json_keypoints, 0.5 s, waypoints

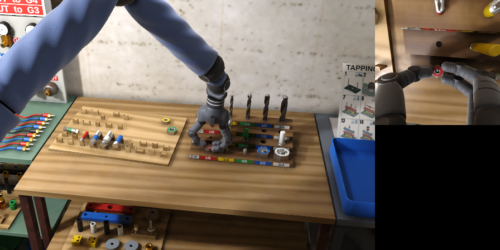R 139 -1070 33, 6 5 -100, -76 -65 -8, 17, tips 0 -22 159, 15 18 160, -15 19 160. Base. Camera -827 -118 967, 64 -56 -53, -66 -76 1
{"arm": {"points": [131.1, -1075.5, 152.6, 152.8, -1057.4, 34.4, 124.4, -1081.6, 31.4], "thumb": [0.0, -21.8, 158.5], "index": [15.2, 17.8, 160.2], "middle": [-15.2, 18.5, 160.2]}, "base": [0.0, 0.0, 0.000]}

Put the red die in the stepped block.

{"arm": {"points": [131.1, -1076.2, 146.6, 147.1, -1063.1, 27.9, 130.0, -1077.6, 26.1], "thumb": [0.0, -17.2, 156.3], "index": [15.2, 14.1, 158.7], "middle": [-15.2, 14.1, 158.0]}}
